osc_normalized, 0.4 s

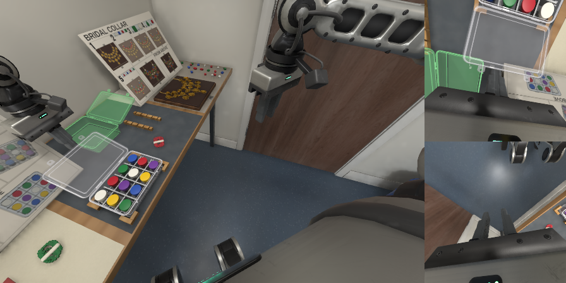R 351 -279 173, 0 0 -100, -21 98 0, 26. L 536 224 87, -7 -9 -99, -74 67 0, 0. Base. Head -23 49. Camera 112 -31 429, 61 -26 -75, -39 -92 0

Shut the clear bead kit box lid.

[0.000, 0.000, 0.000, 0.000, 0.000, 0.000, 0.53, -0.232, -0.255, 0.279, 0.000, 0.000, 0.000, 1.00, 0.000, 0.000, 0.000, 0.000, 0.000]
